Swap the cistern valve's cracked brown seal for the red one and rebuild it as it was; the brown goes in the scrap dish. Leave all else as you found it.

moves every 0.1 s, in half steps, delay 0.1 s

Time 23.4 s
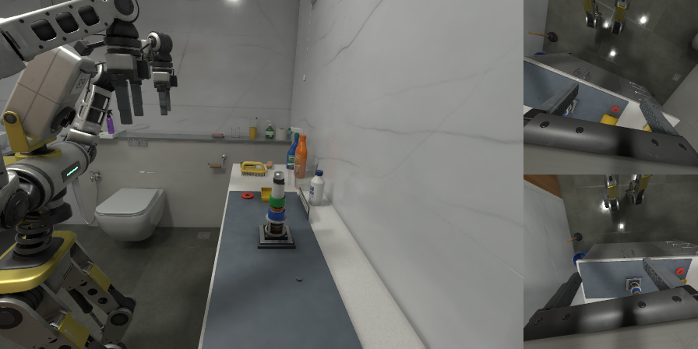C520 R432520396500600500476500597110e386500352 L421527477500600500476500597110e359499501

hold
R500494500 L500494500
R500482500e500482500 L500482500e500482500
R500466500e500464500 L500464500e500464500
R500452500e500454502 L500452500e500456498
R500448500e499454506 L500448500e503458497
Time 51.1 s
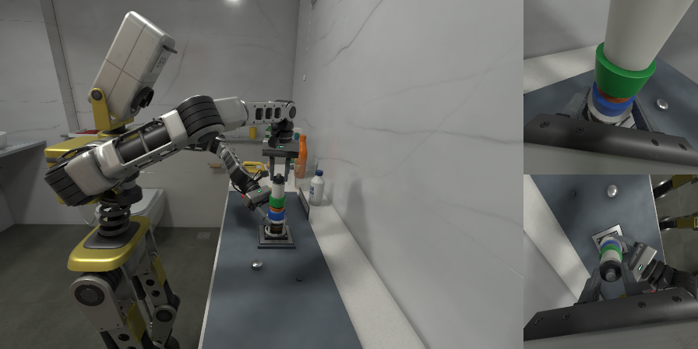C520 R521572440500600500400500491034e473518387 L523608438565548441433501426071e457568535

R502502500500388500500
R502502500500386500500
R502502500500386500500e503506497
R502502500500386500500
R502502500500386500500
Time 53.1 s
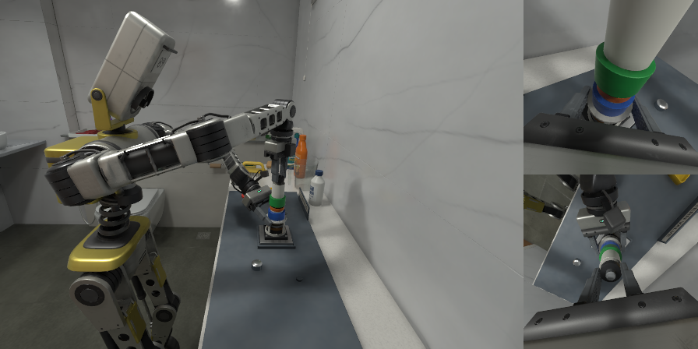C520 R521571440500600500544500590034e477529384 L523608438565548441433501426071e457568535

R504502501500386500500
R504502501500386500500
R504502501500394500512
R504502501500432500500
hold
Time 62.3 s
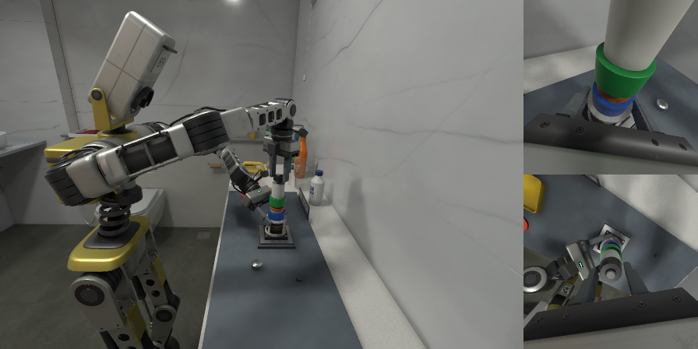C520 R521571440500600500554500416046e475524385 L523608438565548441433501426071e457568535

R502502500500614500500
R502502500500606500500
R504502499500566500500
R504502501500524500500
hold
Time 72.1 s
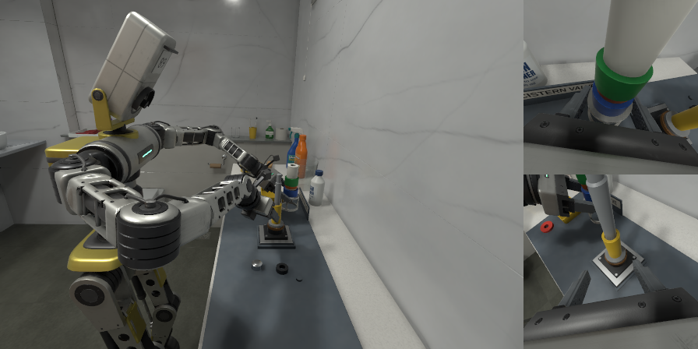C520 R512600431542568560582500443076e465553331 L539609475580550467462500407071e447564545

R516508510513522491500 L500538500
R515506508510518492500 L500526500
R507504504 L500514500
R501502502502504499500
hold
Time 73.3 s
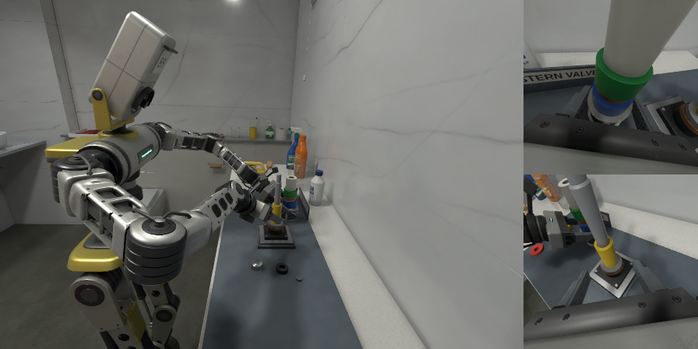C520 R515601433553561559574501433076e465560332 L539615475581549467462501407071e447569544

hold
hold
R498500500
hold
R498500500
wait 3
R513516514498500500500 L500504500501500502529
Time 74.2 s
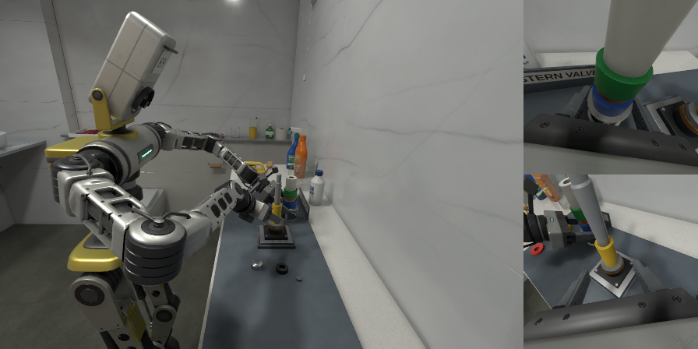C520 R514601433553561559574501433076e465560332 L539615475581549467462501407071e447569544

R524530527
R530538536
R529536534
R524528527
R516518518 L496502501
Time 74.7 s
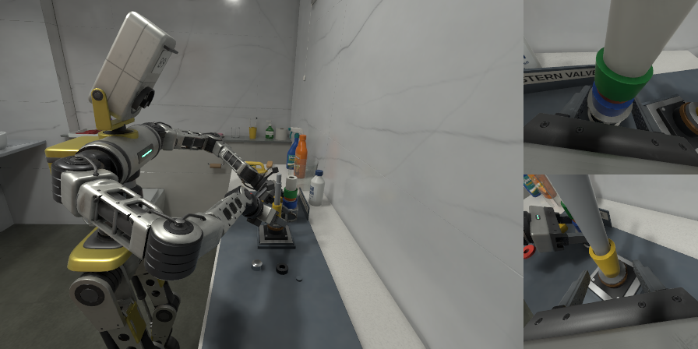C520 R521609441553562558574500433076e470565341 L539615475580550468462501407079e447569544

R508510508 L484492506
R501504502500500500462 L470478513
L456470520
R500498500 L447466524
L445464523
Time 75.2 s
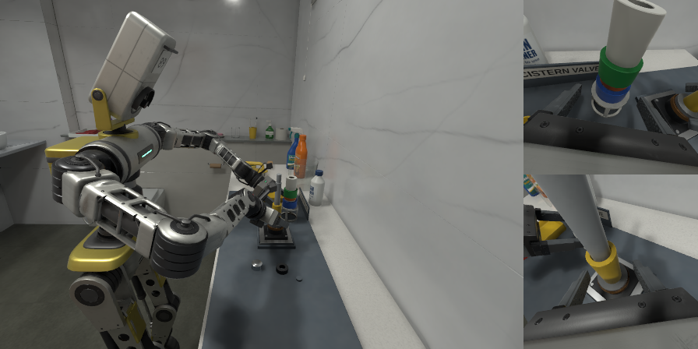C520 R522611442553562558574500433076e471566342 L529610479580550468462501407100e440566550

L445464521e455470532
L452470519
L463478516
L482490508
L495496503
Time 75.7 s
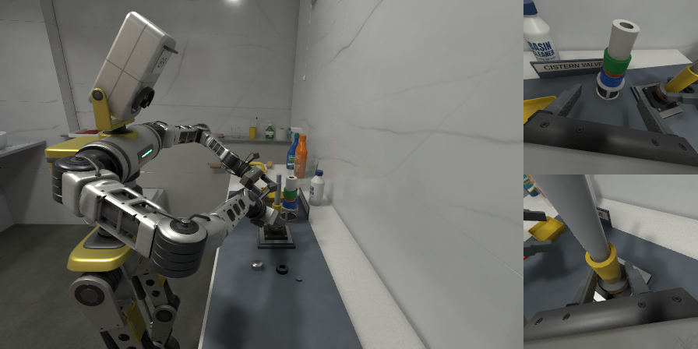C520 R522611442553562558574500433049e471566342 L518603483580550468462501407100e430560556

hold
hold
R500484500e504482501
R500466500
R500448500
R500434500
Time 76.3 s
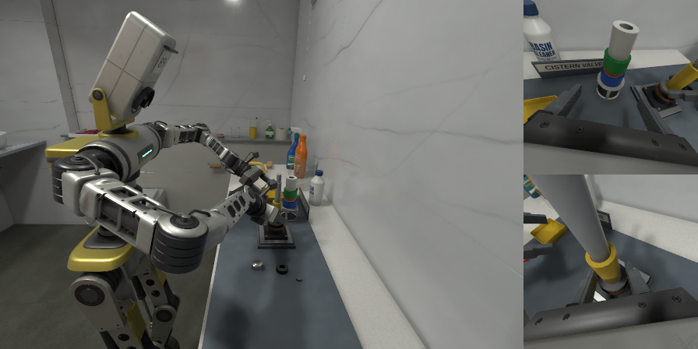C520 R522606442553562558574500433049e471561342 L519603483580550468462501407100e430560556

R502412500
R500398502e505436497
R500392502
R500394500
R500396500
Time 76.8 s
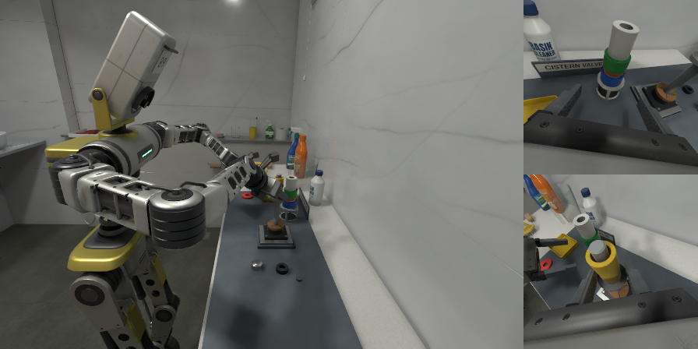C520 R522581442553562558574500433049e472546341 L519603483580550468462501407100e430560556

R500400500
R500412498e495452505
R504424493
R511444466500498500500
R518466436
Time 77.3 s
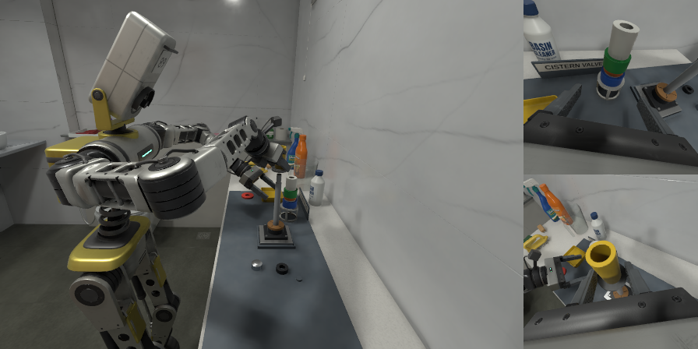C520 R522557441553562558574500433049e470536341 L519603483580550468462501407100e430560556

R524488411500498500500
R527504402
R527524402500498500500
R525542407500496500500
R523564417
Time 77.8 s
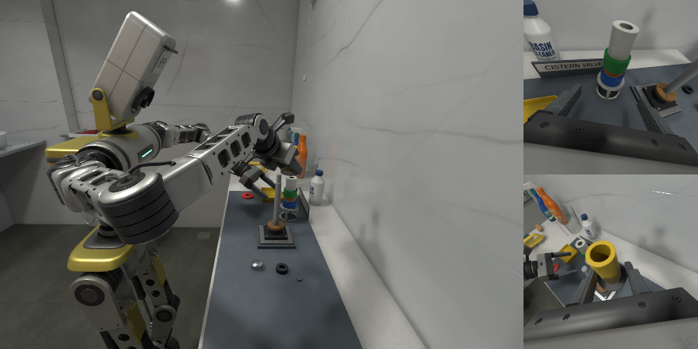C520 R529558417551562559576500435049e460543326 L519603483580550468462501407100e430560556

R520578429500498500500e466532465
R518584436500498500500
R517586438500498500500 L499500496500500500480
R517588438498496500500 L493496471501506502500
R516588438 L485494443503514505500
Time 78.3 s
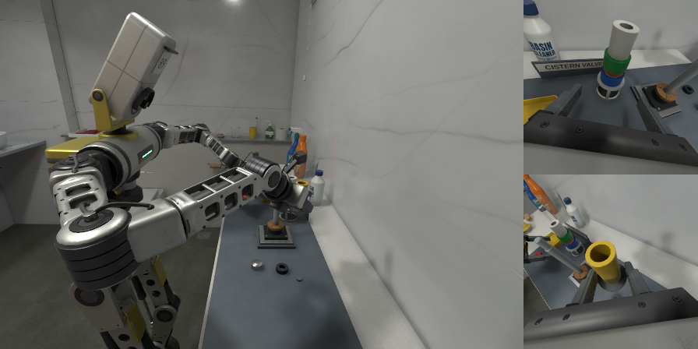C520 R534579398550562561577500437049e452553318 L518603483580551468462501408080e431561556

R516586438500498500500 L478492416504522507500e545490478
R517588438500498500500 L472492396504526509500e560486468
R517588440500496500500 L472490388506528510500
R515588440 L477496393506530510500
R513590450 L495508414506526510500
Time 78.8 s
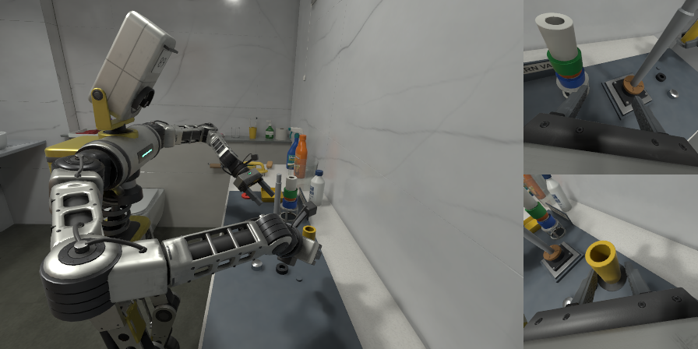C520 R539605380548562562579500439049e448562316 L512601455565559452440501420080e447558547

R509592465498498500500 L509520440504520507500
R506578483 L510516469
R501560494
R500538502 L500500502500500500500
R500526502
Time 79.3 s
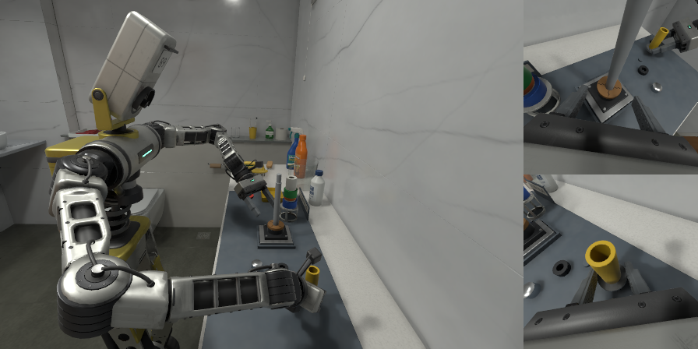C520 R541623376547562562580500440049e449570319 L513604447559562448433501426080e453558541

R500514500
hold
R498504500500500500500
hold
hold
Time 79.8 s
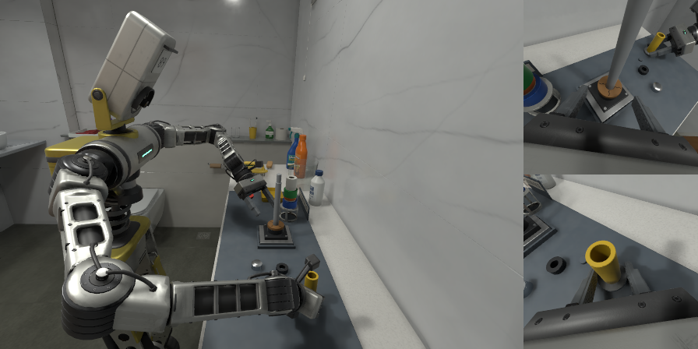C520 R541625376548562563580500440049e449571319 L513604447559562448433501426080e453558541

L514514487e514500487
L527528474
R500504500 L535534468
L534536469
L529528476
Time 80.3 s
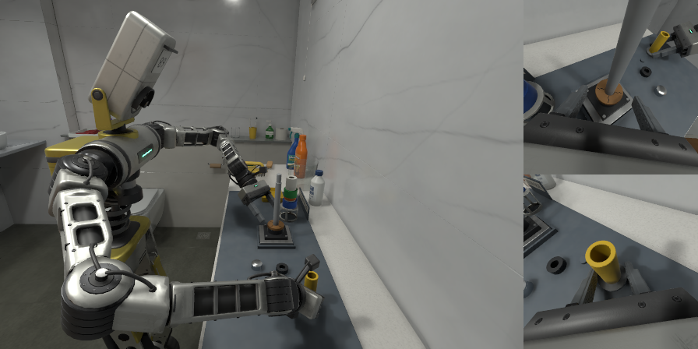C520 R541625376548562563580500440049e449571319 L520610441559562448433501426080e459561534

L518518484
L508508492
hold
hold
L500500500500502500465
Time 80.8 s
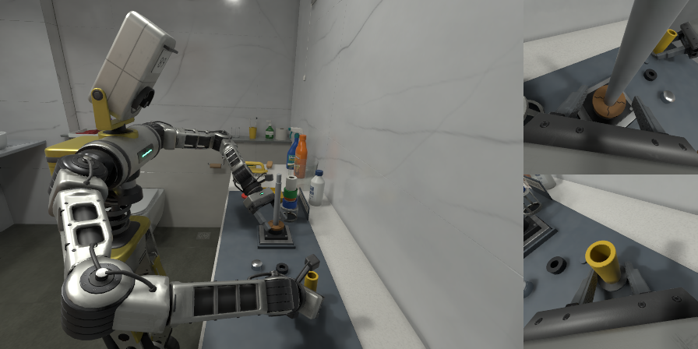C520 R541625376548562563580500440049e449571319 L522613439559562448433501426080e460563532

hold
hold
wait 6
L500492500
L500484500
L500482500
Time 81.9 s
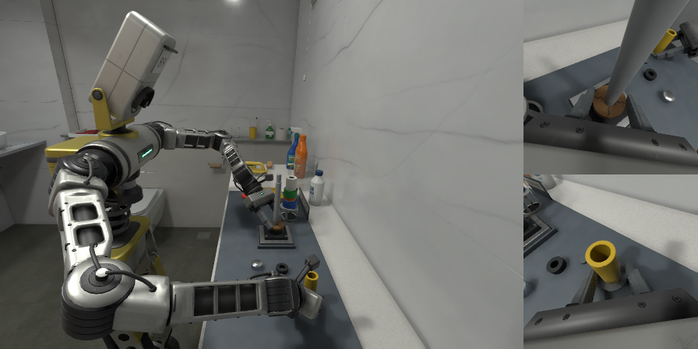C520 R541625376548562563580500440049e449571319 L522613439558562447433500426055e460562532

hold
hold
hold
hold
hold
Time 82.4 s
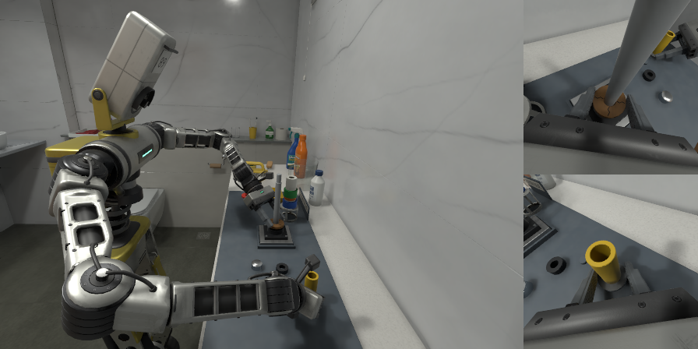C520 R541625376548562563580500440049e449571319 L522611439558562447432500426055e460562532

L500494500
hold
L500492500
hold
L500490500
L500478500498500500500
L500462500
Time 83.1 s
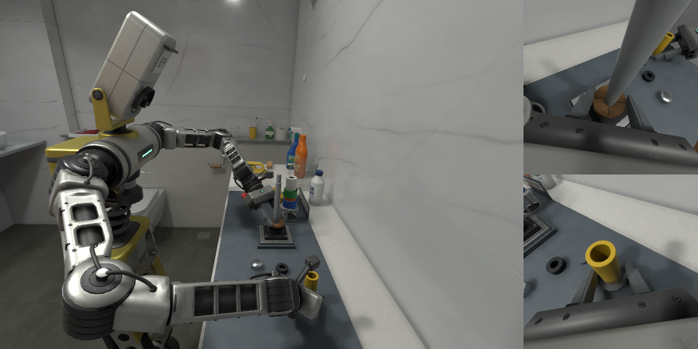C520 R541625376548562563580500440049e449571319 L522610439558562447433500426055e460561532

L500442500e501464504
L500428500e501456502
L498422500e501452504
L498420500e497450503
L500420500
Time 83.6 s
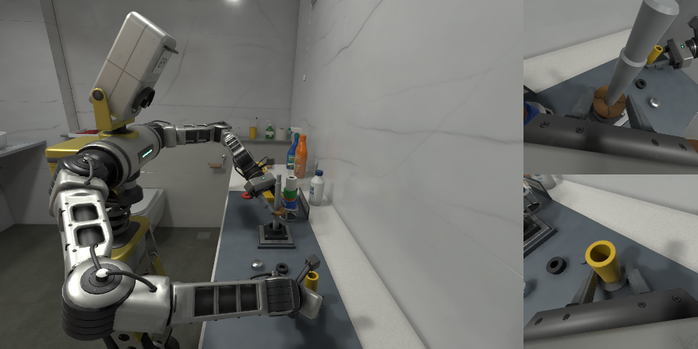C520 R541625376548562563580500440049e449571319 L522595439558562447433500426055e460550533

L500420500
L498420501
L498420501
L500420500e495460497
L500420500e493456496
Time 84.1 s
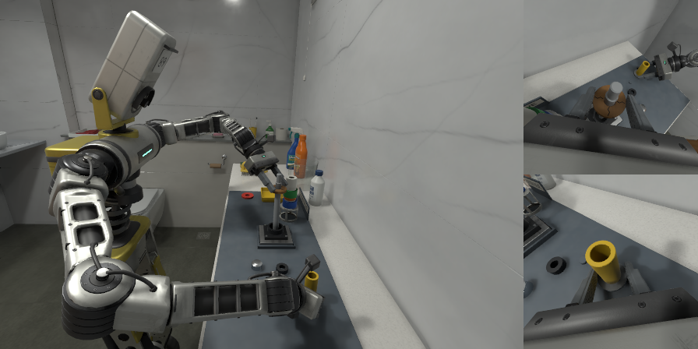C520 R541625376548562563580500440049e449571319 L522575439558562447432500426055e459539533

L500418500
L498432508500498500500
L501446529
L504458559500496500500
L505478586500494502500
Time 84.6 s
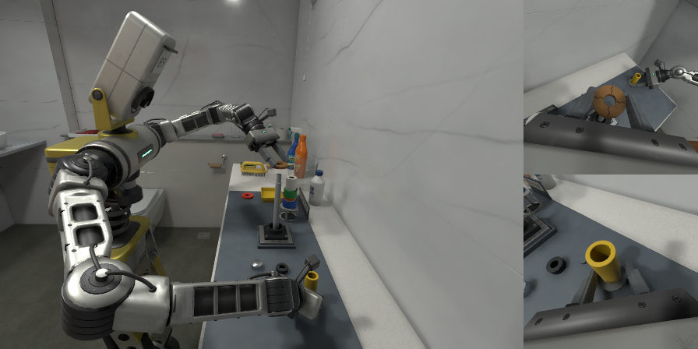C520 R541625376548562563580500440049e449571319 L522554445560561447434500425055e455532536

L505500604501494502500
L503518610502494500500
L504532608500492500500e441530553
L504546600500492500500e443530546
L503560596500492500500e442532541
